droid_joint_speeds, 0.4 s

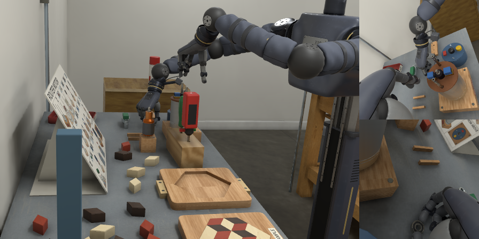R joints 60 56 -77 77 92 -46 -19, 579 -328 -1, -14 1 -99, 82 56 -11, 8, tips 17 31 107, 18 63 108, 6 44 65, -10 42 58, -22 41 52. L joints 84 16 -72 84 91 -70 -12, 539 -71 251, 0 0 -100, -21 98 0, 96, tips 15 12 123, 24 -105 125, 7 -106 126, -10 -40 66, -21 -39 59. Torso joints 748. Base. Camera 1145 1195 509, -39 -88 -28, -92 39 7

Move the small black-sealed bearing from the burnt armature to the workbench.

[0.18, 0.09, -0.07, 0.16, 0.01, -0.10, 0.11, 0.81, -0.003, -0.018, 0.002, -0.003, 0.019, 0.000, 0.000, -0.001, 0.009, 0.001, -0.003, 0.007, -0.002, 0.002, 0.004, 0.04, -0.41, -0.21, -0.05, -0.52, 0.16, 0.91, 0.00, 0.000, 0.000, 0.000, 0.000, 0.000, 0.000, 0.000, 0.000, 0.000, 0.000, 0.000, 0.000, 0.000, 0.000, 0.000, -0.001, 0.000, 0.000, 0.000]
